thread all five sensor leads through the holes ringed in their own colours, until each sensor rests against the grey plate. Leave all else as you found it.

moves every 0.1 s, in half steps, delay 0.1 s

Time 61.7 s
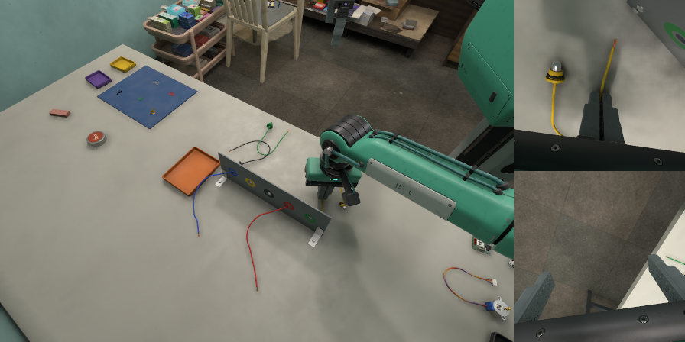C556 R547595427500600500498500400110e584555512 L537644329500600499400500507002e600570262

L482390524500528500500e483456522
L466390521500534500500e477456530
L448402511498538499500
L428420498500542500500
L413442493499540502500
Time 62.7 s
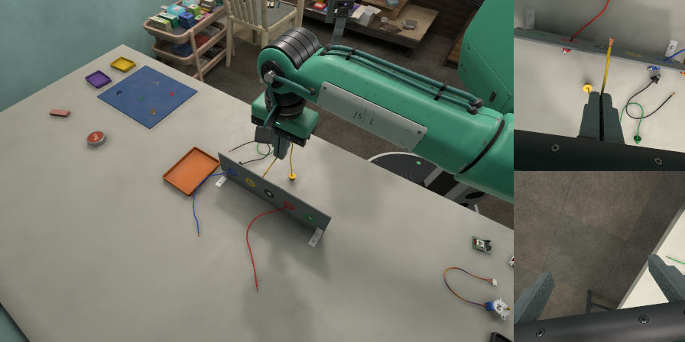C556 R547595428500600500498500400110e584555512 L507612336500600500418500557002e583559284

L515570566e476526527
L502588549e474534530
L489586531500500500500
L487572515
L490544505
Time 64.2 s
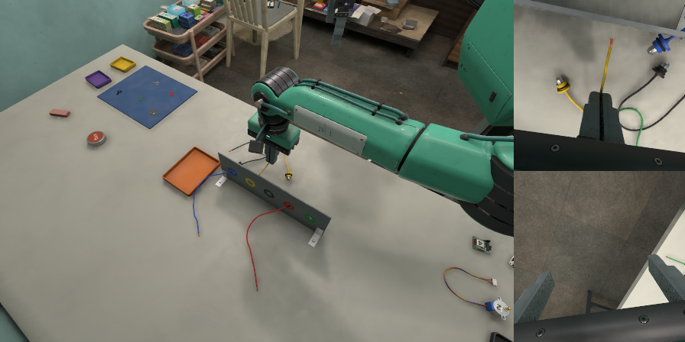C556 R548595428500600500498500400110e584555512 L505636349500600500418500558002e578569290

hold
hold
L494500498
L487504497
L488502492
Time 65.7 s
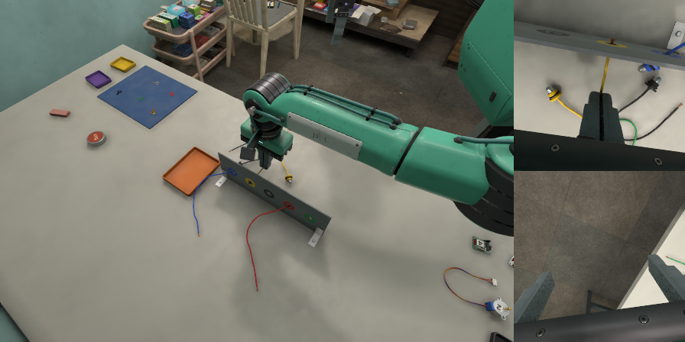C556 R548595428500600500498500400110e584555512 L501637345500600500419500558002e577570291

L475476465e494494510
L484474476e498486509
L493484486e496496507
L498502490e493508508
L495516488
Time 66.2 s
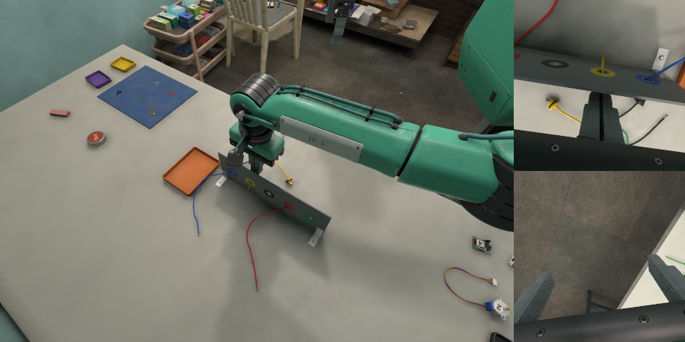C556 R548595428500600500498500400110e584555512 L496633338500600500418500558002e577569291

L492522485
L496516489
hold
hold
hold
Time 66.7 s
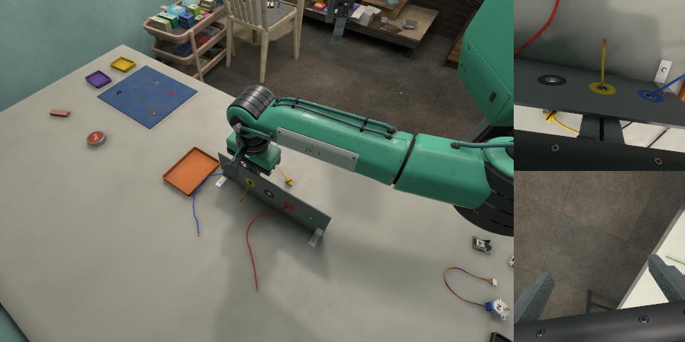C556 R548595428500600500498500400110e584555512 L495636335500600500418500558002e577571291

hold
hold
hold
L502498501500500500520
hold
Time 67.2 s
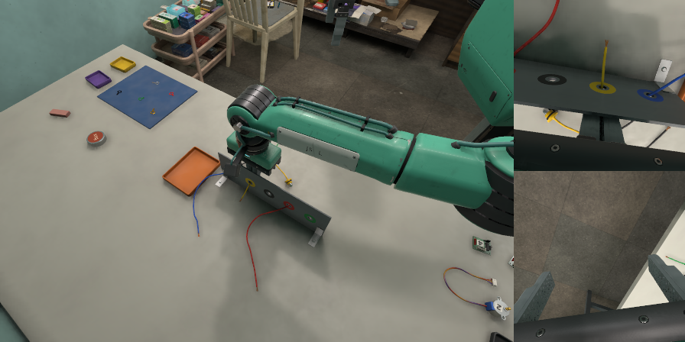C556 R548595428500600500498500400110e584555512 L495636335500600500418500558006e577571291

hold
hold
L504486501
L505466504
L505446504
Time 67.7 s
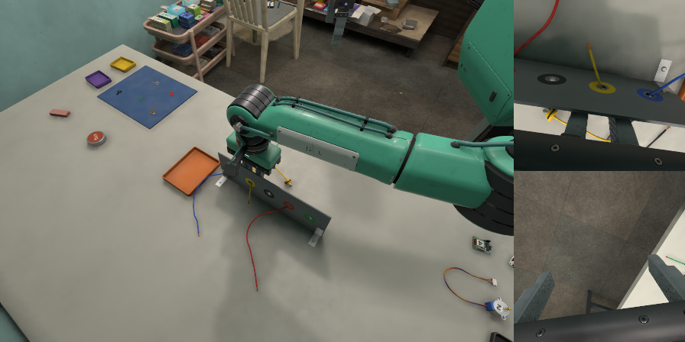C556 R548595428500600500498500400110e584555512 L495633336500600500418500558022e577569291

L506432505
L501436498e499470510
L492454485
L482476471
L478492465
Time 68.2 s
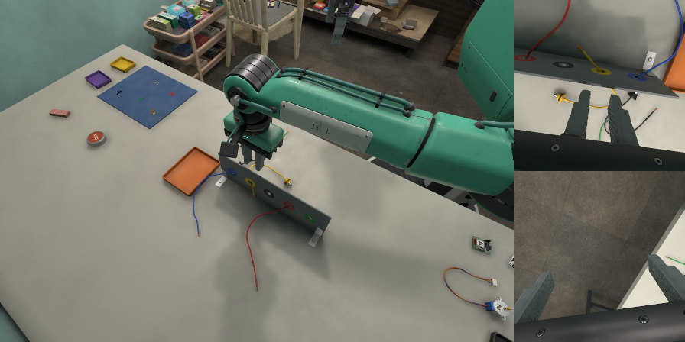C556 R548595428500600500498500400110e584554512 L493620333500600500418500558022e577564292

L481500470
hold
hold
hold
hold
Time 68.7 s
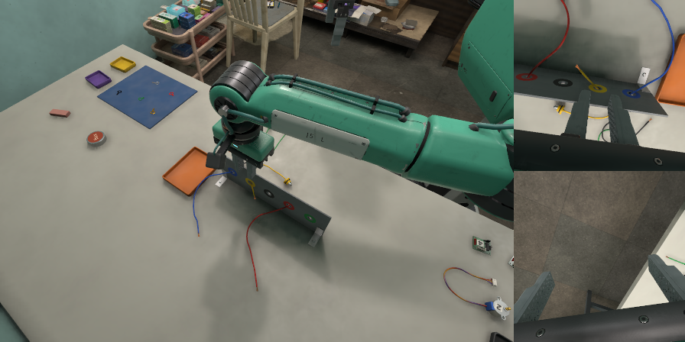C556 R548595428500600500498500400110e584554512 L490621329500600500418500558022e577565293

L504520498500500500540
L508544494500500500540
L511562494500500500530
L508566497e500528497
L507562501
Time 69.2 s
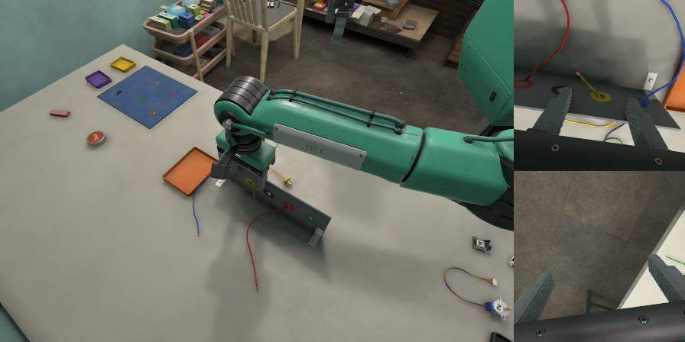C556 R548595428500600500498500400110e584555512 L492631328500600500418500558064e577570291

L506548502
L503526503
L502508501
hold
hold
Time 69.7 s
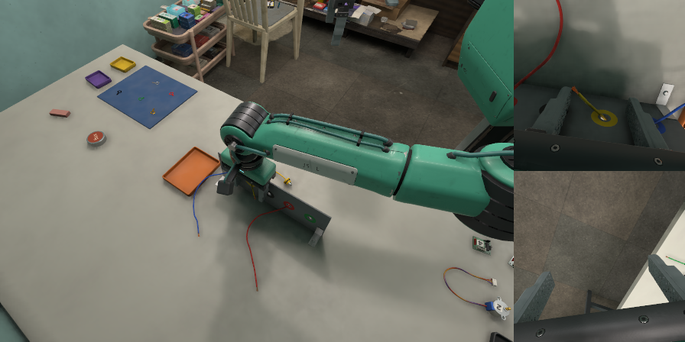C556 R548595428500600500498500400110e584555512 L492640328500600500418500558064e577573291

hold
L503498500500500500460
L503498500500500500460
L503498503500500500460
L503496503500500500464
hold
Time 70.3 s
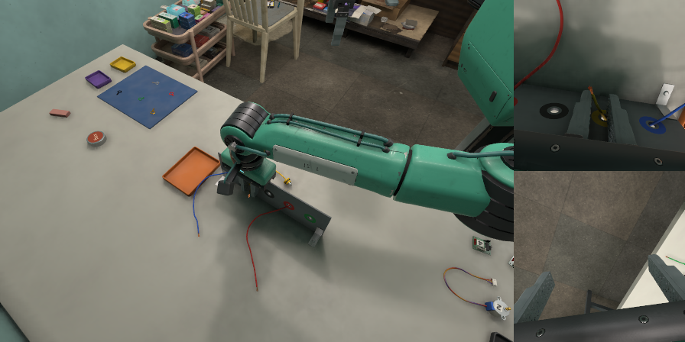C556 R548595428500600500498500400110e584555512 L492640329500600500418500558002e577573291

hold
L503498497
L486500483499500502500
L466502466
L451506444499500507500
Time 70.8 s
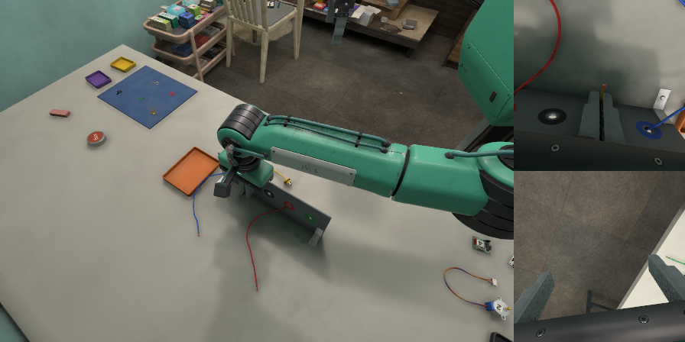C556 R548594428500600500498500400110e584555512 L488640325500600500418500558002e576574293

L442508429498500511500
L440508419496500520500e494514516
L443506419494498529500e497510500
L449504424490498536500
L454502434487500542500
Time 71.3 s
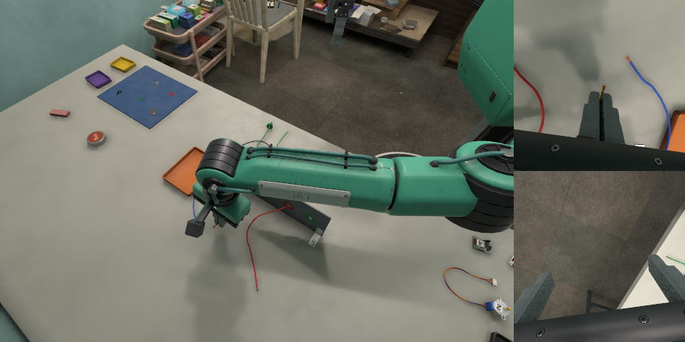C556 R548595428500600500498500400110e584555512 L473643305480598496419486558002e575577293

L457502439489500541500
L459502441490500533500
L462504446493500520500
L468504454496500510500
L483500474
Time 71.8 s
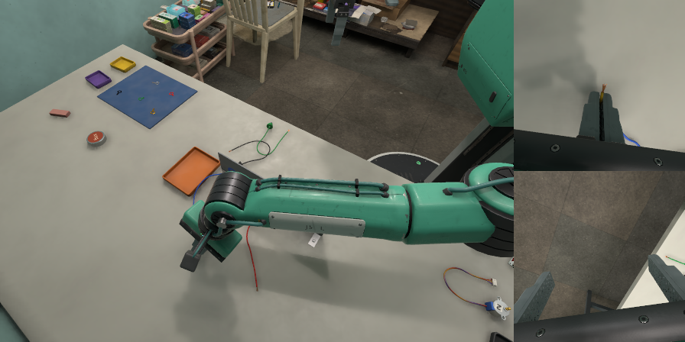C556 R547595428500600500498500400110e584555512 L461645289458590489425472559002e577581289

L497498492
hold
hold
hold
hold
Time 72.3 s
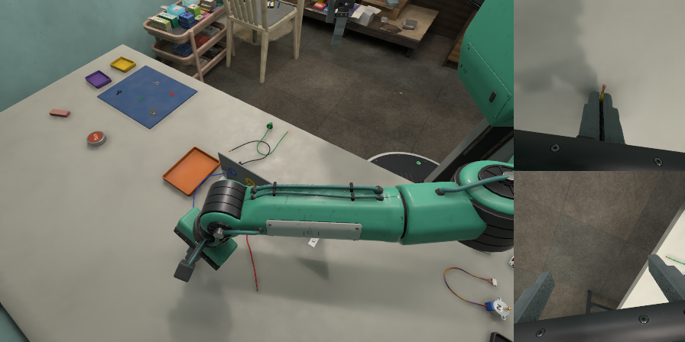C556 R548595428500600500498500400110e584555512 L461644289457590489425471559002e577582290

hold
L506496502
hold
hold
L502496501
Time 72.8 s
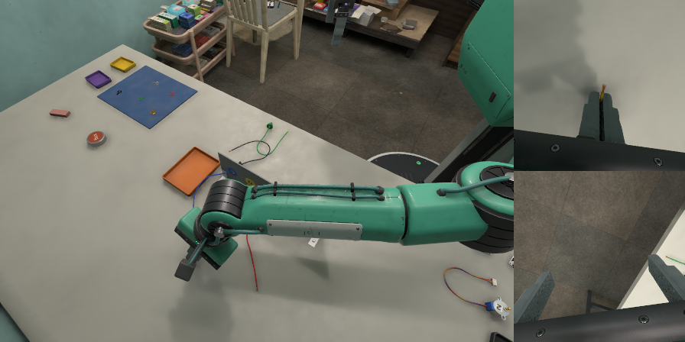C556 R548595428500600500498500400110e584555512 L461644289457590489425471559002e577581289

hold
L501498498
L501498496
L498498493
L497498495
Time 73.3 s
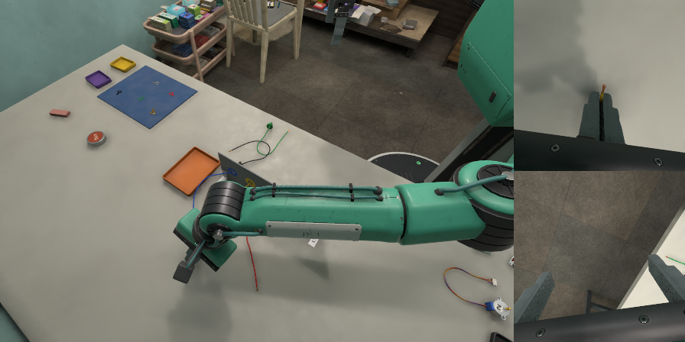C556 R548595428500600500498500400110e584555512 L460645287457590489425472559002e577582291

L495498493
L497498495
L498498493
L506496502
hold
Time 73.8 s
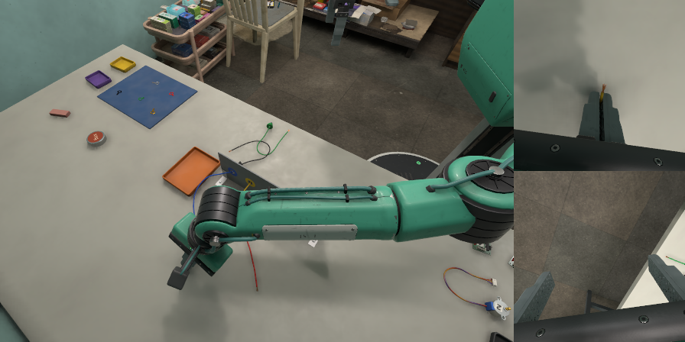C556 R548595428500600500498500400110e584555512 L459645287457590489425472559002e576583293

hold
hold
L503498503
hold
L504498501500500500528
hold
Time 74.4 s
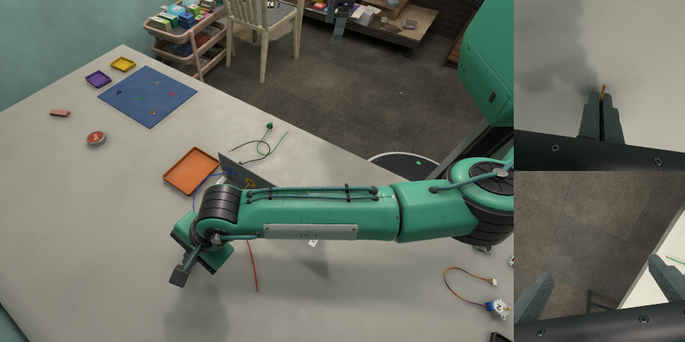C556 R548595428500600500498500400110e584555512 L459645287457590489425472559019e576583292

hold
hold
L505490504
L508468512501500498500
L515450526501500496500
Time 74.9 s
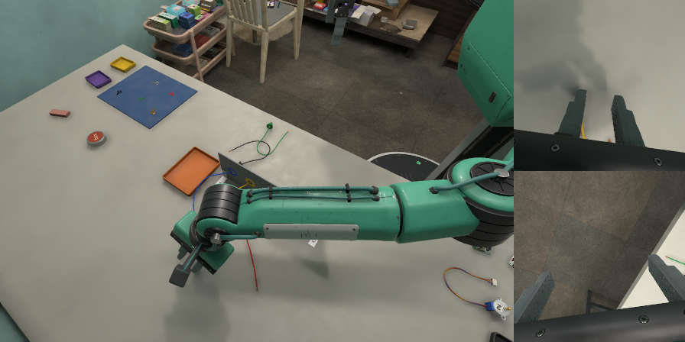C556 R548595428500600500498500400110e584555512 L460643288458590489425472559030e576582291

L525446548502500491500
L529454567503500484500
L531462577506500481500
L531468583506500478500
L533470581507500477500e481480547
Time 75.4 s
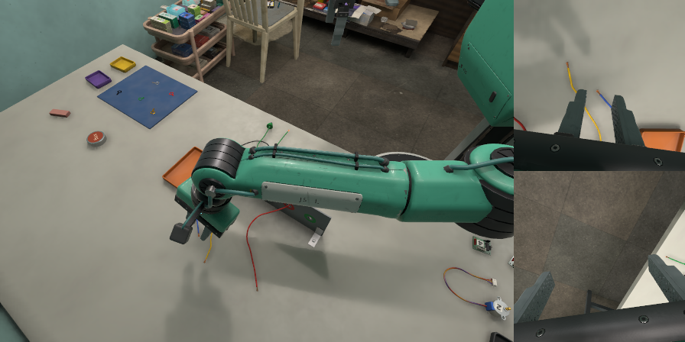C556 R548595428500600500498500400110e584555512 L467631306473596493421482558030e575575294

L531470583507500477500e480478554
L533468578506500478500
L533470581506502478500
L533470581506502478500
L531472577506500478500
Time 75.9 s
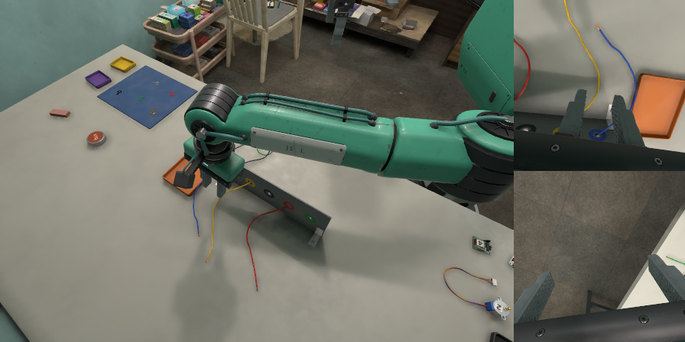C556 R548595428500600500498500400110e584555512 L475623328492600498419495558030e571570305

L527476566504500483500
L522482548503500487500
L514490523
L508496507
hold
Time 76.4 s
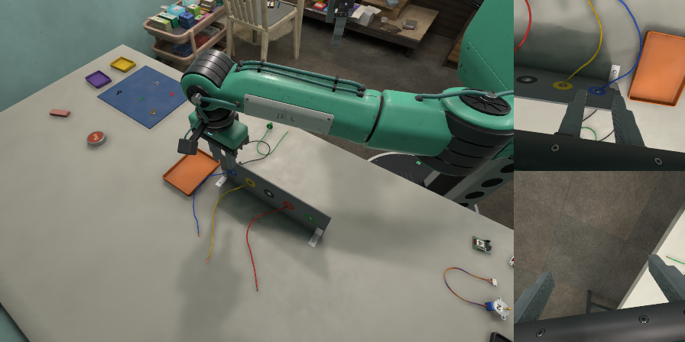C556 R548595428500600500498500400110e584555512 L478620336500600500418500558030e569568312

L503498500
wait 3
L504498498
hold
hold
L503498500
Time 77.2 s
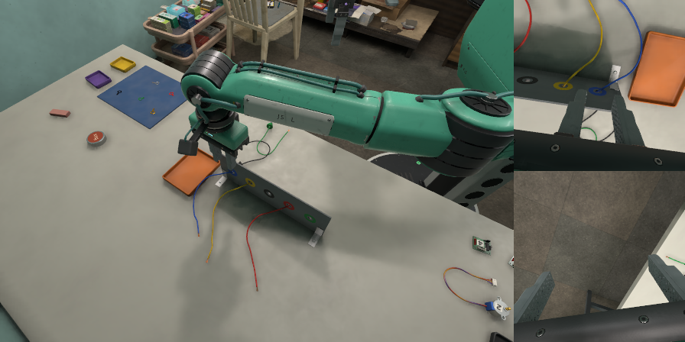C556 R548595428500600500498500400110e584555512 L478621336500600500418500558030e569569311

L503498500500500500487
L499504502500510500500
L493510505499524504500
L486516509499540507500
L481518510499552510500e492512525
L478522510498558511500e492514528
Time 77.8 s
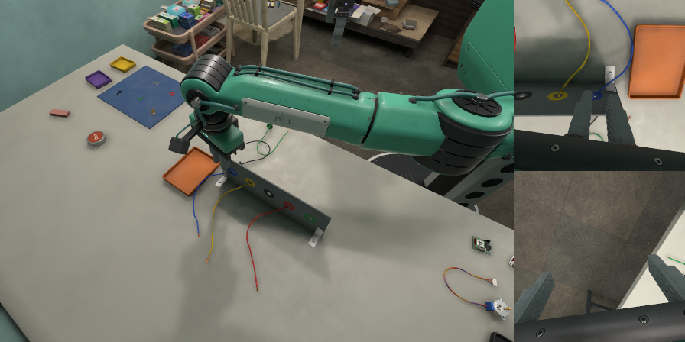C556 R548595428500600500498500400110e584555512 L475624337496600501437497578017e568571314

L478524510495558512500e491518529
L480526511494556510500e491522529
L480526511495554509500e492522533
L485538508496542507500
L492550506498526506500
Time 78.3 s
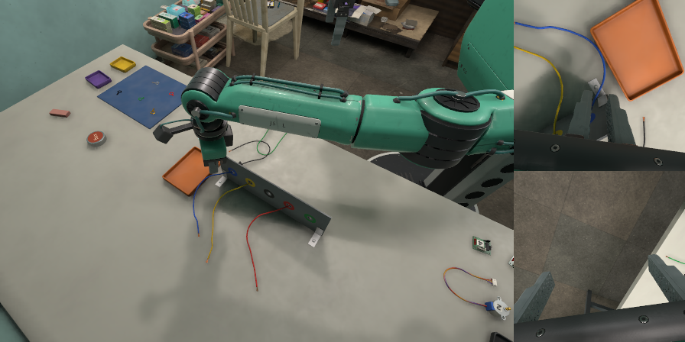C556 R548595428500600500498500400110e584555512 L468634340488599501483497599017e566575319

L499552502497512503500
L503544500
L504528501
L504510501
hold
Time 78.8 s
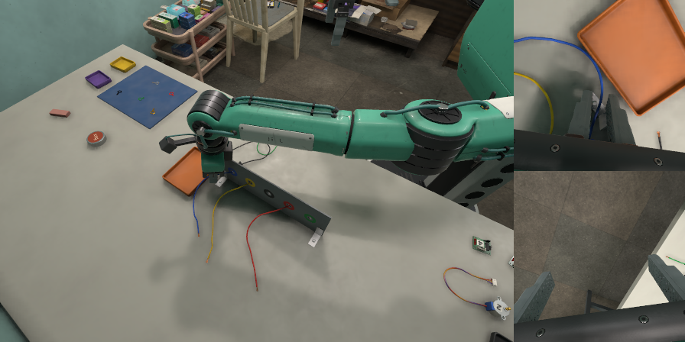C556 R548595428500600500498500400110e584555512 L468642340487599500487498599017e566581320

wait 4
L506496500
hold
hold
hold
L506498500500500500483
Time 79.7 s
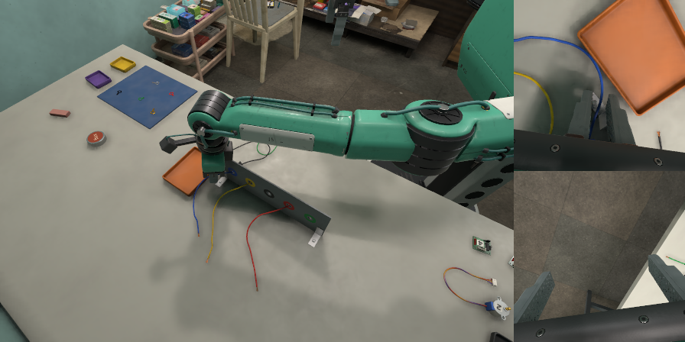C556 R548595428500600500498500400110e584555512 L468642340487599500487498599017e566580320

hold
hold
hold
L503498500
L498500499
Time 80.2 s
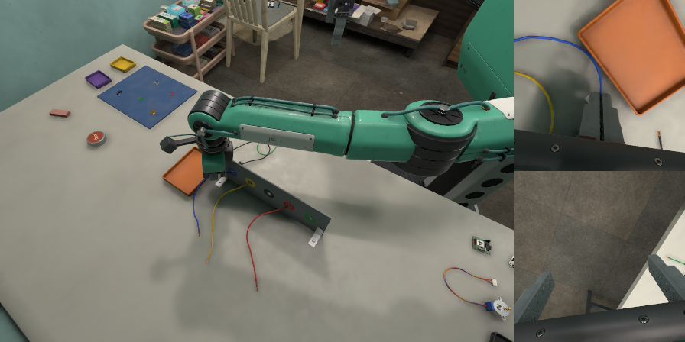C556 R548595428500600500498500400110e584555512 L468642340487599500487498599001e566580320

L497500500
L499498502
hold
hold
hold
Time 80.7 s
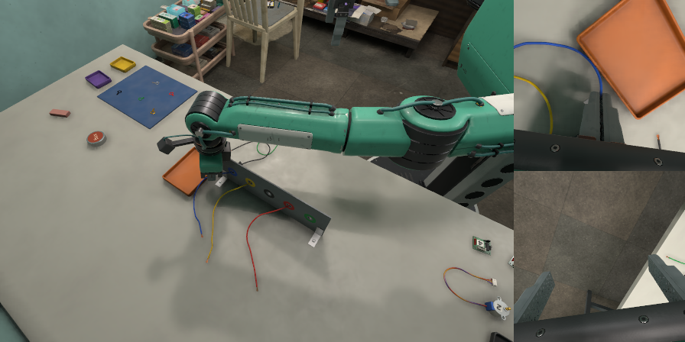C556 R548595428500600500498500400110e584555512 L467642340487599500487498599001e566581323

hold
L502498501
L500498500
L499500502
hold
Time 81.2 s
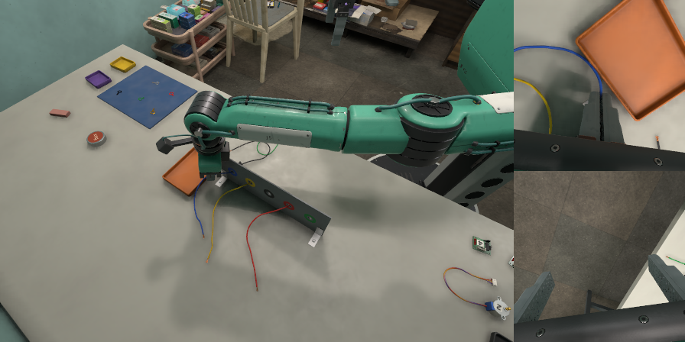C556 R548595428500600500498500400110e584555512 L466642340487599500487498599001e565582326

L502498501
L506498500
hold
hold
hold
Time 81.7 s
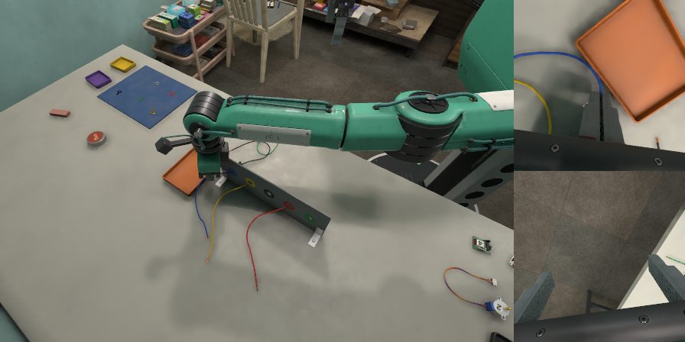C556 R548595428500600500498500400110e584555512 L465643340487599500487498599001e565582327

hold
hold
hold
hold
L506496500502500501523
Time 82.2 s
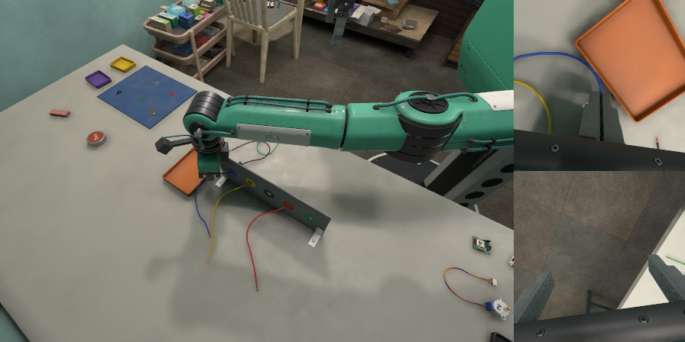C556 R548595428500600500498500400110e584555512 L465643340487599500487498599001e565582327

hold
hold
hold
L507492501
L507468498
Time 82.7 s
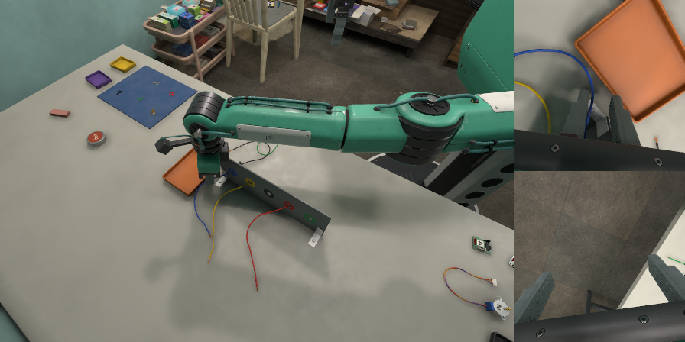C556 R548595428500600500498500400110e584555512 L465642340487599501487497599024e565582326

L507440498
L507412498
L510402501500498500500
L522414508500494497500
L541442520500488494500
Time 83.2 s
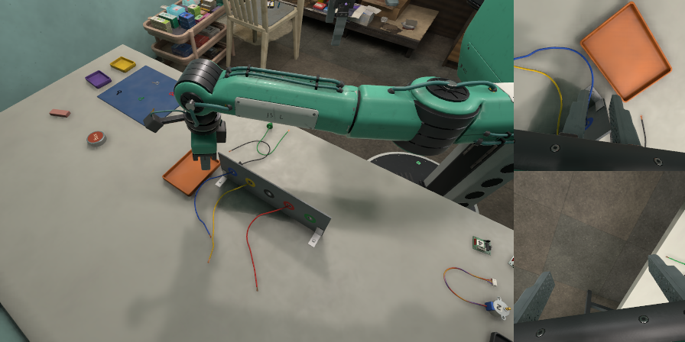C556 R548595428500600500498500400110e584555512 L467622341487599501485498599024e566571323

L566470536502478491500e516472439
L586494548505470488500
L587518549503470487500
L573538544502474489500
L552562535502480491500
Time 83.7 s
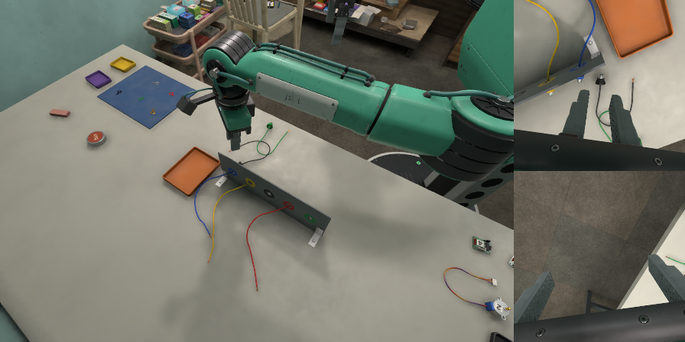C556 R548594428500600500498500400110e584555512 L485622352496600500462498593024e570568307

L536578523501486493500
L527574515500490494500e496536502
L521556513500494497500e497524503
L515528507
hold
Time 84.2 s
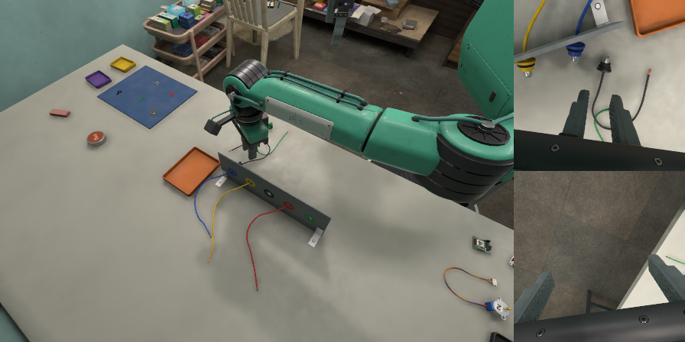C556 R548595428500600500498500400110e584555512 L492638356499600500455500589024e570575305

L503498500
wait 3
L500498500
L499498502
hold
hold
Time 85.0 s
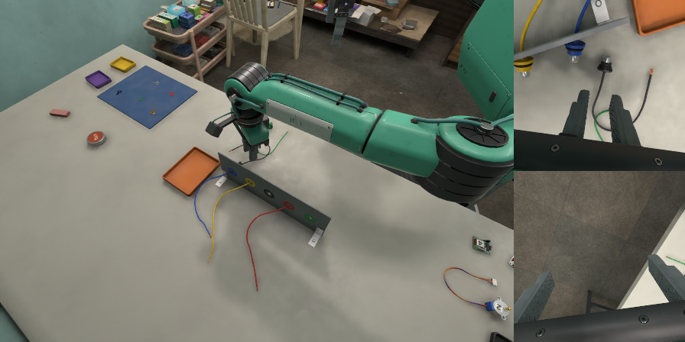C556 R548595428500600500498500400110e584555512 L492638356499600500455500589024e570575305

L501500498500500500490
L494516495500504500500
L488536492500508500500
L490544494500508500500
L497540497
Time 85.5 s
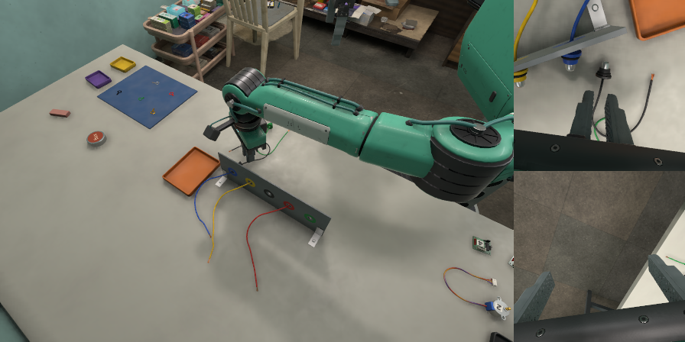C556 R548595428500600500498500400110e584555512 L490644355500600500458500591014e569579307

L501520498
L503506500
hold
hold
L503498500500500500486
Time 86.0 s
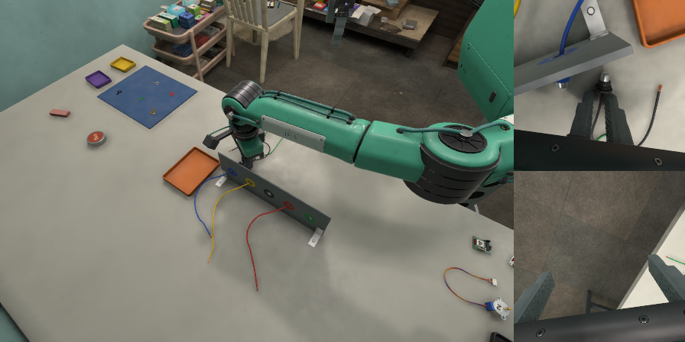C556 R548595428500600500498500400110e584555512 L489648355500600500459500591014e569581307

hold
hold
hold
L504496501
L522488506
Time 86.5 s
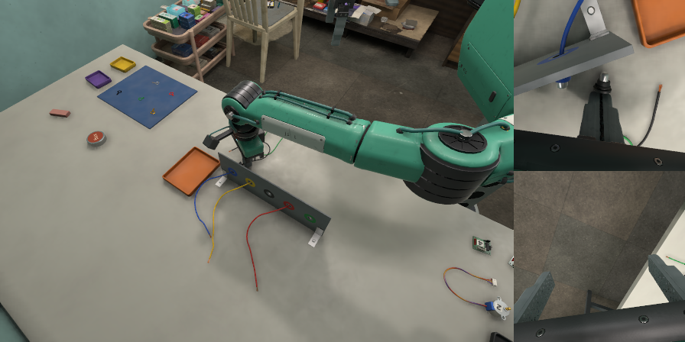C556 R548595428500600500498500400110e584555512 L490648355500600500459500591002e569581307

Re498502499 L543482511e509484474
L566486518e516480461
L581492523
L587496522
L588496521
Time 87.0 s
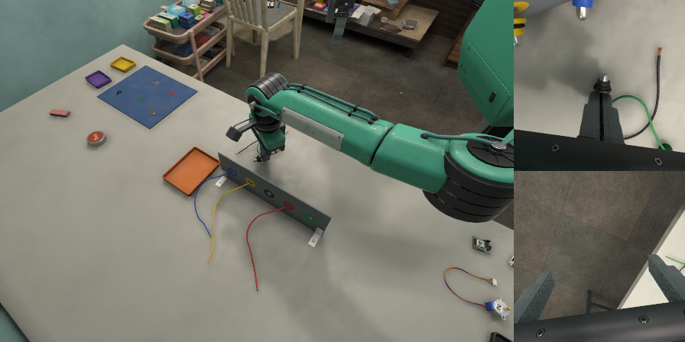C556 R548595428500600500498500400110e584555512 L506646359499600500459500591002e574577296

L589494514501496498500
L589492501501492498500e525488456
L586488474501486498500
L577486448501478498500
L557490428500470497500
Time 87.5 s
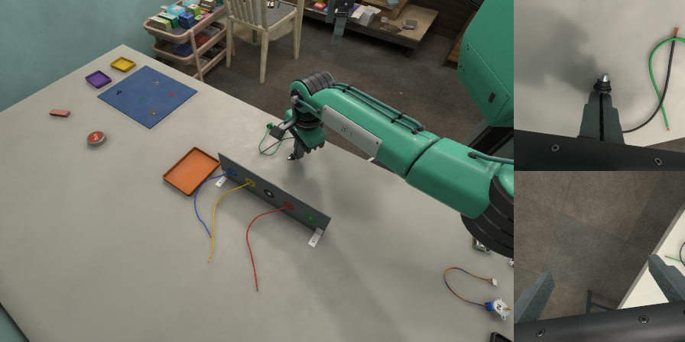C556 R548595428500600500498500400110e584555512 L530643354499600501447499585002e583574280

L533496420500464497500
L501506419498460499500
L482514423500460500500e525508471
L477520438500470500500e513508485
L480520456500480500500e507510492
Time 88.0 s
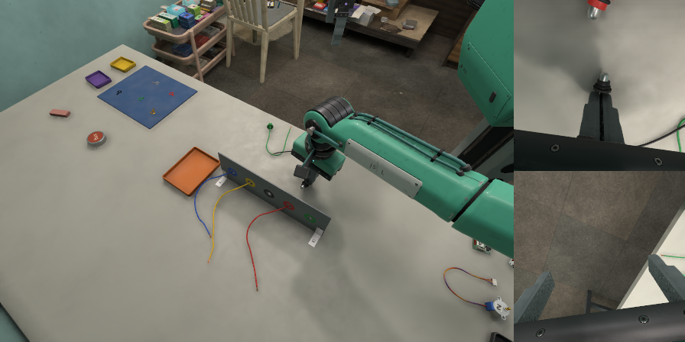C556 R548594427500600500498500400110e584554512 L528647335499600500423499564002e593576269

L488514477e501508498
hold
hold
hold
hold
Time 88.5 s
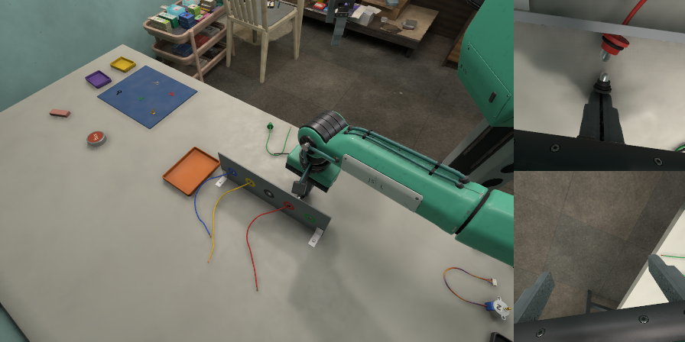C556 R548595428500600500498500400110e584555512 L527648333499600500422499562002e593576268

L503498500
hold
hold
hold
hold
